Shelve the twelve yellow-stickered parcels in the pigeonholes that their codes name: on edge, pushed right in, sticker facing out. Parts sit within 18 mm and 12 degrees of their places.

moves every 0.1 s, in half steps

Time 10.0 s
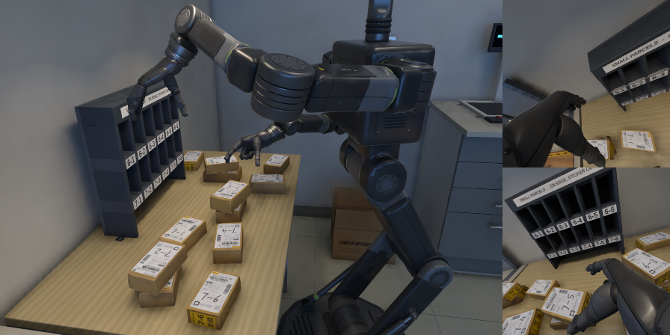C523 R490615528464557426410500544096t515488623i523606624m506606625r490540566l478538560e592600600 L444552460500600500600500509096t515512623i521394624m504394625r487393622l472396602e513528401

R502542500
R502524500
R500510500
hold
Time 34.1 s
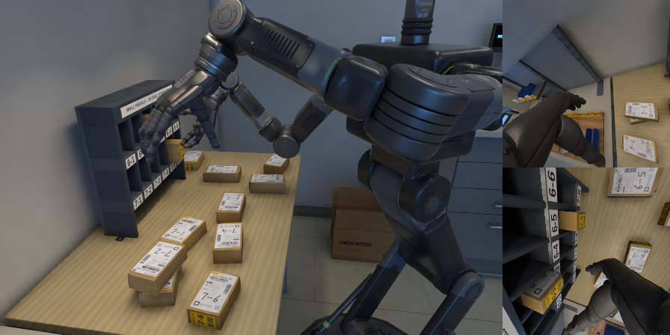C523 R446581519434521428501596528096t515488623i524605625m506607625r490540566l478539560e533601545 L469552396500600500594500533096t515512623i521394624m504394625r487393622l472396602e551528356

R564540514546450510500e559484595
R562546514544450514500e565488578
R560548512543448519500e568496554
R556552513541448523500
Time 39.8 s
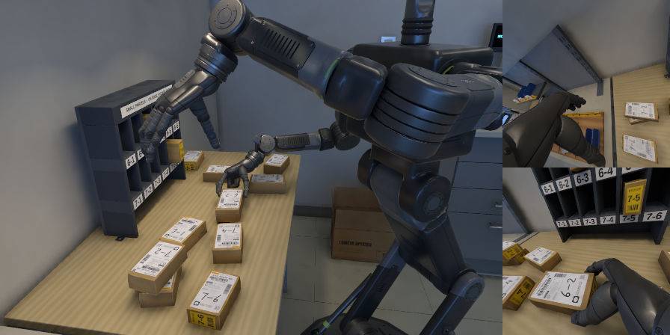C523 R481639520491568427402505517075t514502625i523592626m506593626r490540561l479539555e587603562 L469552396500600500594500533096t515512623i521394624m504394625r487393622l472396602e551528356

R500422482489536465500t503518501r500500497l500500498
R497418476485544460500
R494420472480550458500t503518500m499488499r500501498l500501498
R492422469476552459500
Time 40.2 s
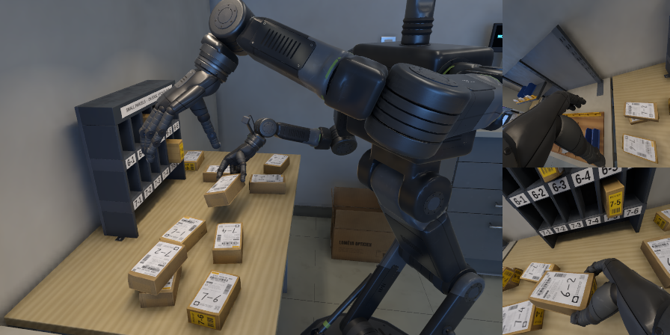C523 R481623516487564424416532542075t515502625i523592626m506592626r491540558l479539553e583607557 L469552396500600500594500533096t515512623i521394624m504394625r487393622l472396602e551528356

R492424467472550459500
R491422465469550462500r499501499l500501499
R491424463465550464500
R489426463462548469500
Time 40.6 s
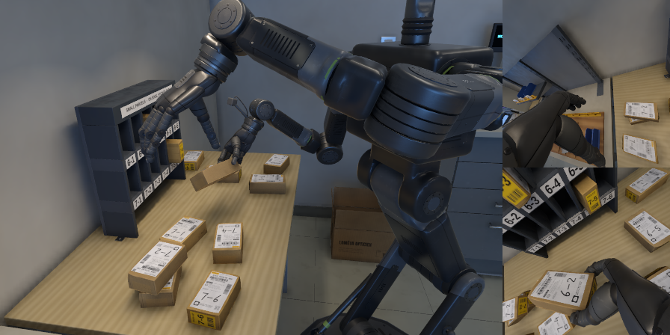C523 R478608509474553419447562558075t516502625i523592626m506592626r490541557l478541551e568612548 L469552396500600500594500533096t515512623i521394624m504394625r487393622l472396602e551528356

R487426463458548471500t501518500r500502499l500501499e422506460
R485428464456548475500e430490491
R481428464455548480500e436484506
R477430467454548484500e443490481
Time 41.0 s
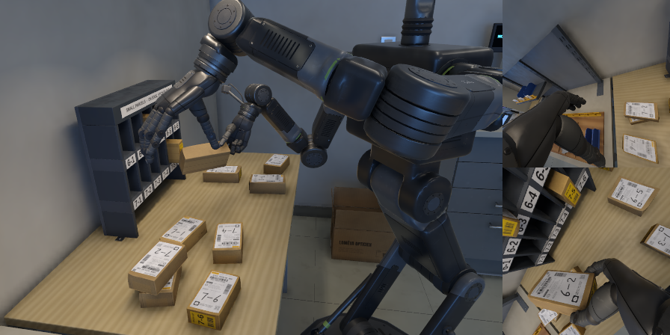C523 R474593502453535419480585548075t516502625i523592626m506592626r490543556l478542551e553611544 L469552396500600500594500533096t515512623i521394624m504394625r487393622l472396602e551528356

R472432467452550488500e448500444
R464438468451550492500
R454448474451548496500
R451458480456544500500t499518500
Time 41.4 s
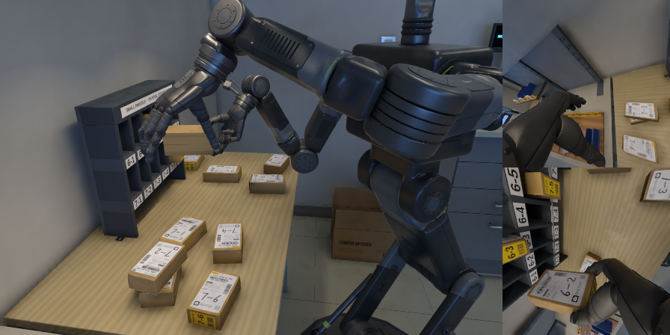C523 R465580496428513432499598520075t516502625i523592626m506592626r490543556l478542551e544612530 L469552396500600500594500533096t515512623i521394624m504394625r487393622l472396602e551528356

R456470490464536503500
R469482496474526503500
R484492500486516502500
R494496501494506503500
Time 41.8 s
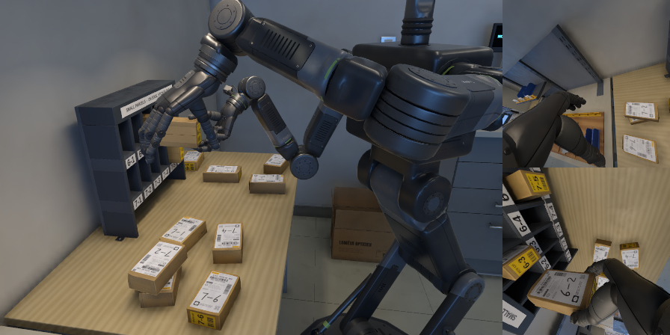C523 R457576495416501446500600501075t516502625i523592626m506592626r490543556l478542551e542612520 L469552396500600500594500533096t515512623i521394624m504394625r487393622l472396602e551528356

R500498500498502502500
R502498500
hold
hold
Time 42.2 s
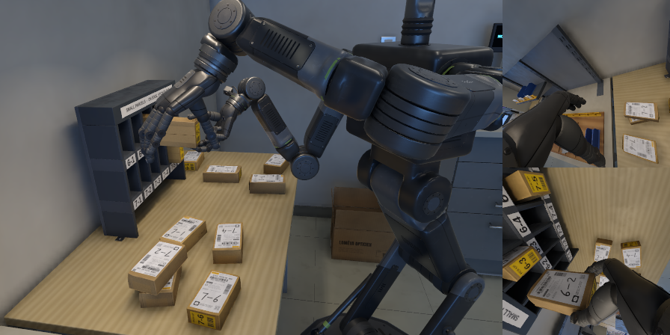C523 R457576495415500447500600500075t516502625i523592626m506592626r490543556l478542551e543612519 L469552396500600500594500533096t515512623i521394624m504394625r487393622l472396602e551528356

R492496503500500498500
R482494504499500496500
R467496506499500496500
R455496510499500496500
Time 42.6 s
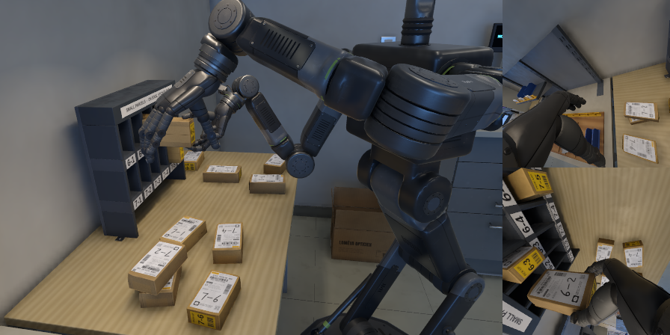C523 R451576496415502447503600500075t515502625i523592626m506592626r490543556l478542551e539611519 L469552396500600500594500533096t515512623i521394624m504394625r487393622l472396602e551528356

R447498511
R443498511t498517500m501488499e461478513
R439500512502500500500
R437500514
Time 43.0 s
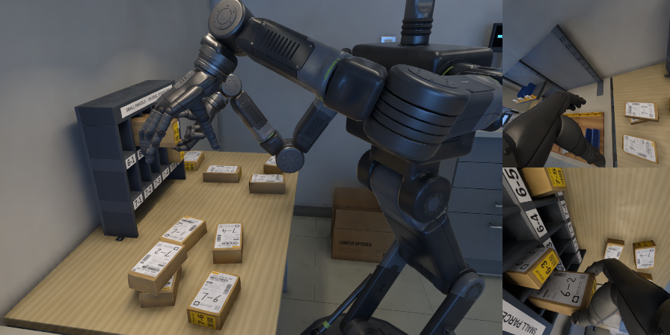C523 R439576499415504447504600500075t514502625i523592626m507592626r490543556l478542551e531606521 L469552396500600500594500533096t515512623i521394624m504394625r487393622l472396602e551528356

R435500515
R437502512
R443500511
R453500510
